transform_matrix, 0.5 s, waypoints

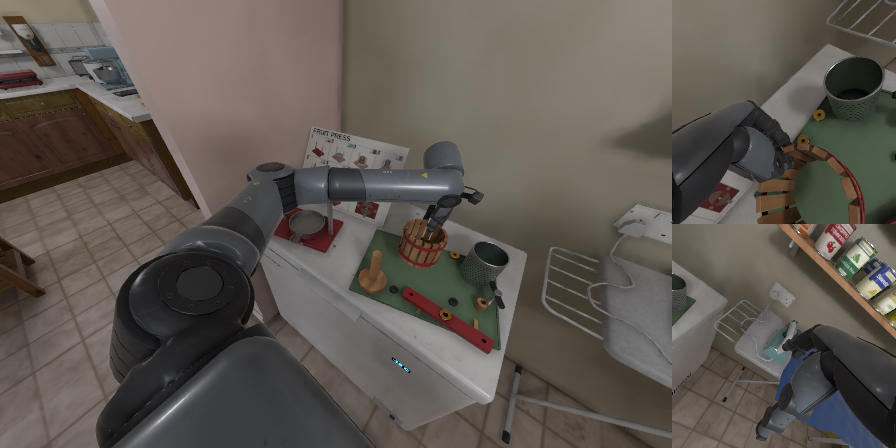R 467 -414 364, 0 0 -100, 100 0 0, 96, tips 17 -13 122, 29 106 123, 6 107 125, -18 107 121. L 638 153 150, -23 0 -97, -97 5 23, 2, tips 16 -38 123, 24 -56 124, 6 -56 125, -13 -50 121. Base. Head 42 43. Camera 112 55 593, 54 48 -69, 67 -75 0
right matrix: 0.000 1.000 -0.001 0.467 1.000 0.000 0.001 -0.414 0.001 -0.001 -1.000 0.364; gripper: 0.096; thumb: 0.017 -0.013 0.122; index: 0.029 0.106 0.123; middle: 0.006 0.107 0.125; ring: -0.018 0.107 0.121
left matrix: -0.046 -0.973 -0.228 0.638 -0.999 0.046 0.004 0.153 0.007 0.228 -0.974 0.150; gripper: 0.002; thumb: 0.016 -0.038 0.123; index: 0.024 -0.056 0.124; middle: 0.006 -0.056 0.125; ring: -0.013 -0.050 0.121
base: 0.000 0.000 0.000
head: 0.728 0.756

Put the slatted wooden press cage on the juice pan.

right matrix: 0.000 1.000 0.000 0.467 1.000 0.000 0.000 -0.414 0.000 0.000 -1.000 0.364
left matrix: -0.079 -0.970 -0.229 0.595 -0.997 0.077 0.015 0.309 0.003 0.230 -0.973 0.256; gripper: 0.000; thumb: 0.022 -0.074 0.104; index: 0.022 -0.036 0.115; middle: 0.006 -0.043 0.118; ring: -0.013 -0.046 0.119
